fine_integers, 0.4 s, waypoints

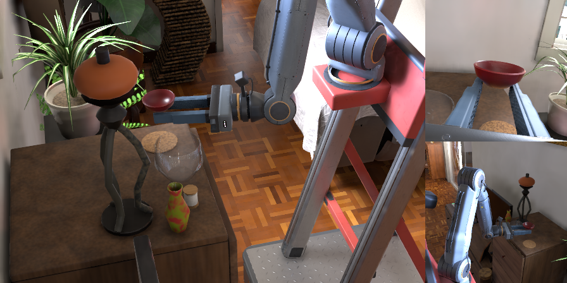R 573 135 108, 96 -27 -6, -27 -96 0, 44. Camera 720 1492 1014, -15 -79 -59, -97 22 -4
57283,13540,10822,21345,-2992,20182,4366

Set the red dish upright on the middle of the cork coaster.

57452,11370,7165,22159,-3000,19493,4358
